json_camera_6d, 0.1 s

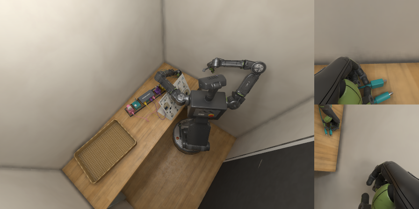R 528 -327 1371, 44 44 79, -26 -78 58, 9, tips 17 30 106, 18 64 108, 6 44 74, -10 40 66, -22 39 60. L 305 -358 1785, 57 51 64, -34 86 -38, 0, tips 18 -35 106, 19 -52 108, 6 -44 73, -10 -40 65, -22 -39 59. Base. Camera 1449, -7 -45 -89
{"right": {"position": [0.528, -0.327, 1.371], "rotation": [-0.861, 0.455, 0.229, -0.257, -0.776, 0.576], "gripper": 0.009, "thumb": [0.017, 0.030, 0.106], "index": [0.018, 0.064, 0.108], "middle": [0.006, 0.044, 0.074], "ring": [-0.010, 0.040, 0.066], "little": [-0.022, 0.039, 0.060]}, "left": {"position": [0.305, -0.358, 1.785], "rotation": [0.745, -0.003, -0.667, -0.340, 0.859, -0.383], "gripper": 0.000, "thumb": [0.018, -0.035, 0.106], "index": [0.019, -0.052, 0.108], "middle": [0.006, -0.044, 0.073], "ring": [-0.010, -0.040, 0.065], "little": [-0.022, -0.039, 0.059]}, "base": [0.000, 0.000, 0.000]}

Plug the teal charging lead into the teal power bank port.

{"right": {"position": [0.528, -0.327, 1.371], "rotation": [-0.861, 0.455, 0.229, -0.257, -0.777, 0.575], "gripper": 0.009, "thumb": [0.017, 0.030, 0.106], "index": [0.017, 0.064, 0.108], "middle": [0.006, 0.044, 0.074], "ring": [-0.010, 0.040, 0.065], "little": [-0.021, 0.039, 0.060]}, "left": {"position": [0.305, -0.358, 1.785], "rotation": [0.745, -0.002, -0.668, -0.339, 0.860, -0.382], "gripper": 0.000, "thumb": [0.018, -0.039, 0.105], "index": [0.020, -0.048, 0.106], "middle": [0.006, -0.043, 0.071], "ring": [-0.010, -0.040, 0.063], "little": [-0.021, -0.039, 0.057]}, "base": [0.000, 0.000, 0.000]}
